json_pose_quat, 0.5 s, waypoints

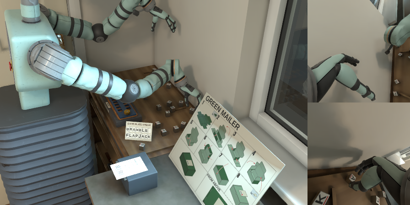R 635 -172 53, 0 0 -100, 63 -78 0, 30, tips 13 18 105, 20 60 105, 5 60 106. L 597 76 334, 18 12 -98, -81 58 -7, 81, tips 12 10 103, 20 -89 104, 5 -89 105. Base. Camera -42 -1314 933, 33 77 -55, 92 -39 0
{"right": {"position": [0.635, -0.172, 0.053], "rotation": [0.001, 0.943, 0.333, 0.001], "gripper": 0.030, "thumb": [0.013, 0.018, 0.105], "index": [0.020, 0.060, 0.105], "middle": [0.005, 0.060, 0.106]}, "left": {"position": [0.597, 0.076, 0.334], "rotation": [0.108, -0.460, 0.881, 0.015], "gripper": 0.081, "thumb": [0.012, 0.010, 0.103], "index": [0.020, -0.089, 0.104], "middle": [0.005, -0.089, 0.105]}, "base": [0.000, 0.000, 0.000]}

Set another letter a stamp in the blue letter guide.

{"right": {"position": [0.635, -0.171, 0.036], "rotation": [0.001, 0.944, 0.329, 0.000], "gripper": 0.002, "thumb": [0.013, 0.027, 0.105], "index": [0.020, 0.050, 0.106], "middle": [0.005, 0.050, 0.106]}, "left": {"position": [0.597, 0.077, 0.335], "thumb": [0.012, 0.010, 0.104], "middle": [0.005, -0.090, 0.105]}}
